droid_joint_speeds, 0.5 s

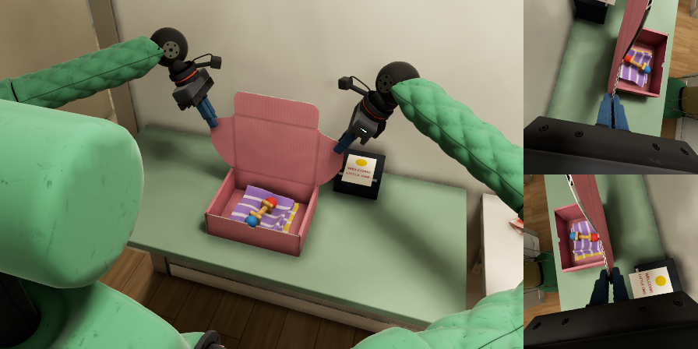R joints 78 53 -74 102 102 -76 -40, 800 -213 1014, 2 47 -88, 100 -5 0, 9. L joints 78 42 -72 98 99 -79 -40, 817 108 1015, -3 -46 -89, -100 5 0, 2. Torso joints 651. Base. Camera -92 -261 1689, 73 19 -66, 26 -97 0

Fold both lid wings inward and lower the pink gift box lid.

[0.02, 0.07, -0.04, 0.14, -0.12, 0.15, 0.33, 1.00, 0.01, 0.06, -0.04, 0.13, -0.11, 0.13, 0.32, 1.00, 0.000, 0.000, 0.000, 0.000]
